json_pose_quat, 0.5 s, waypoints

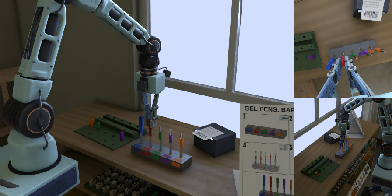R 435 -137 142, 1 0 -100, -5 -100 0, 13. Camera -509 -759 644, 78 52 -34, 56 -83 -1
{"arm": {"position": [0.435, -0.137, 0.142], "rotation": [0.002, 1.000, -0.025, 0.007], "gripper": 0.013}}

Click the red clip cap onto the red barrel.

{"arm": {"position": [0.435, -0.137, 0.143], "rotation": [0.001, 1.000, -0.023, 0.000], "gripper": 0.029}}
